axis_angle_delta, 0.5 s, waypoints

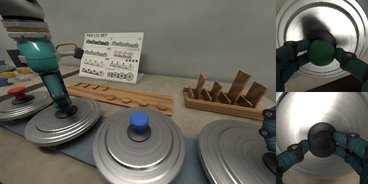R 343 -169 85, 0 0 -100, 90 45 0, 31, tips 0 -25 145, 12 23 146, -12 24 147. L 333 292 82, 1 0 -100, -50 -87 -1, 31, tips 0 25 145, 12 -24 146, -12 -23 147. Base. Head 19 29. Camera 193 30 234, 83 29 -48, 33 -94 0

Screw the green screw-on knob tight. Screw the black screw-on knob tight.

right position: 0.0 0.1 0.0; rotation: 0.00 0.00 -1.00 61.3; gripper: 1.6; thumb: 0.0 1.5 -0.5; index: 0.0 -1.1 -0.3; middle: 0.0 -1.2 -0.3
left position: 0.0 0.0 0.0; rotation: 0.01 0.00 -1.00 61.3; gripper: 1.7; thumb: 0.0 -1.5 -0.5; index: 0.0 1.2 -0.3; middle: 0.0 1.3 -0.3
base: 0.0 0.0 0.0
head: -0.1 -0.1
